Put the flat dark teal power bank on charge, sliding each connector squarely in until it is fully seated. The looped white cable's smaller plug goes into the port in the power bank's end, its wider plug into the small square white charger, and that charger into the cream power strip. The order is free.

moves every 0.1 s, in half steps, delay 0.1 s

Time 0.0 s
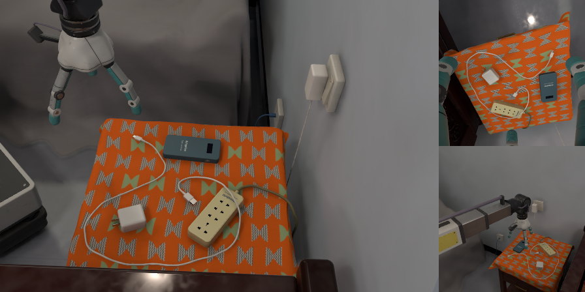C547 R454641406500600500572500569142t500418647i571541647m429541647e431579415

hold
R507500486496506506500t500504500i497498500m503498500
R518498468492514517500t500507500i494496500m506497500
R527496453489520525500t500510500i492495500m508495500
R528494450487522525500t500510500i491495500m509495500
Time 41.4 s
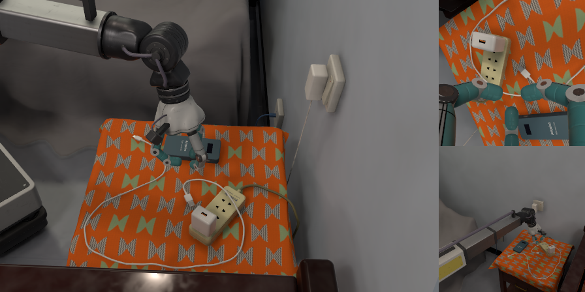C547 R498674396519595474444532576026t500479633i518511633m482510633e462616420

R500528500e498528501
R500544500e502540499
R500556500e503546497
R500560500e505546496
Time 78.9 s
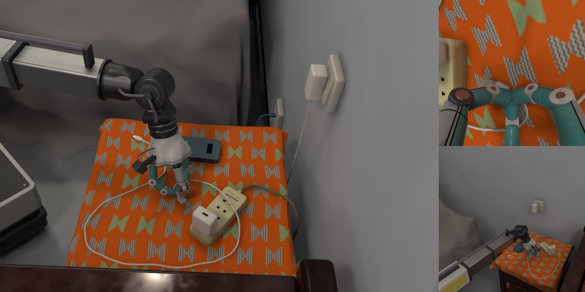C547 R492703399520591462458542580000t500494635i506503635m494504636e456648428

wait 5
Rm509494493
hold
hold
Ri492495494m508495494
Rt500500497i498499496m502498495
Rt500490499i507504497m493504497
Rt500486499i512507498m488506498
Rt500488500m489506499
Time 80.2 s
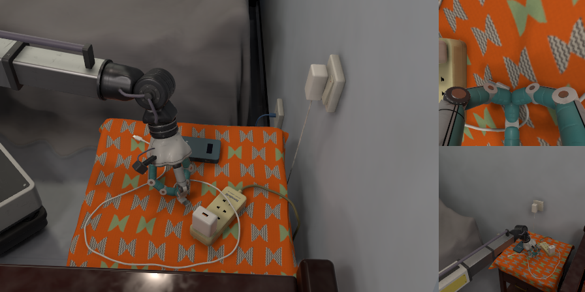C547 R492703399520591462458542580005t500488633i509505632m491505633e456648428

hold
hold
hold
hold
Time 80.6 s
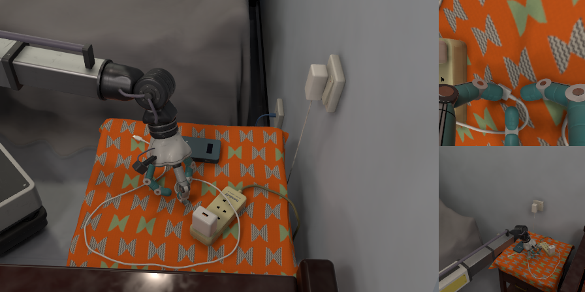C547 R492703399520591462458542580025t500479633i518510633m482510632e456648428

hold
hold
hold
hold
R500494500
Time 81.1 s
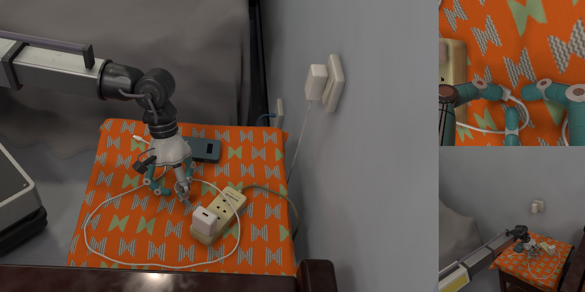C547 R492703399520591462458542580026t500479633i518510633m482510632e456648428

R500490500
R498490501
hold
R500500500
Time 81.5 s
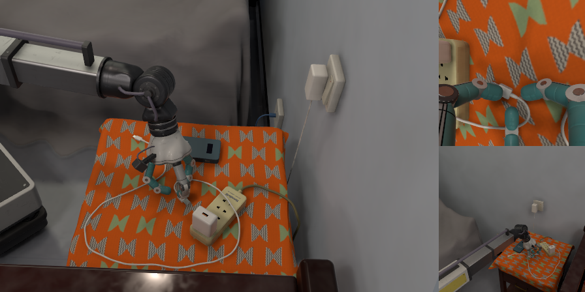C547 R492702399520591462458542580026t500479633i518510633m482510632e455646428

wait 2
R504502494503488501500
R510502489503476501500
R512502488503468501500
R511502491501470502500
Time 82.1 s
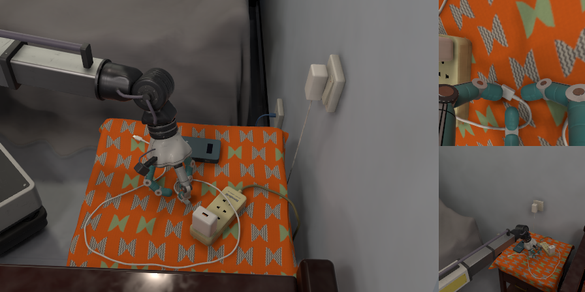C547 R493702397522591465451541577026t500479633i518510633m482510632e455646425

R507500492500480500500
hold
hold
R500500500
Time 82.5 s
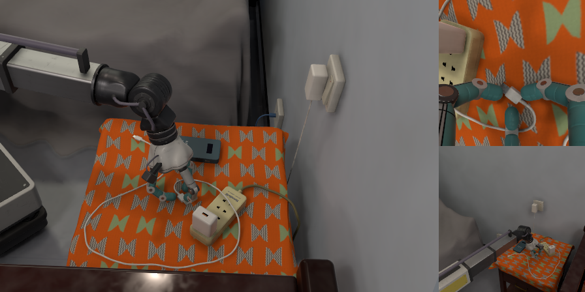C547 R495702396527591469440541569026t500479633i518510633m482510632e454646422

hold
R500504500
R500508500
R500508500
hold
